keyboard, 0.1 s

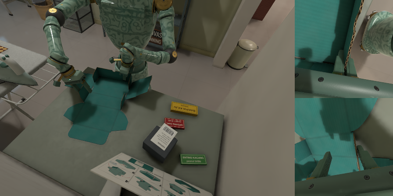R -302 687 565, 40 90 -14, -89 42 18, 61. L -96 717 712, -13 99 6, 22 -3 98, 2. Base. Camera 1532, 5 79 61, 100 -6 0

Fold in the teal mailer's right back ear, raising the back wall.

R> d9 f1 s2 k1 j2 x5 L> x2
